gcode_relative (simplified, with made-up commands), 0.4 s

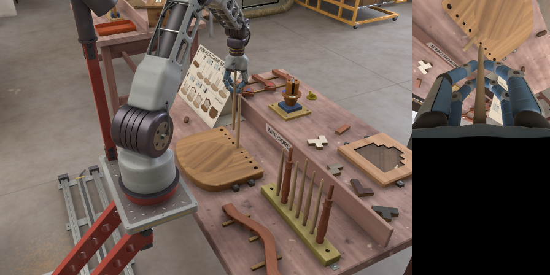R 667 371 304, 1 3 -100, -76 65 1, 7, tips 19 -12 146, 18 11 146, -18 5 146, -18 -5 145. Base. Camera -4 -823 1012, 34 75 -57, 91 -42 -2

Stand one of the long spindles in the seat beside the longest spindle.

G91 G1 X0.3 Y0.9 Z-34.9 A-0.1 B-0.2 C0.2 S0.0
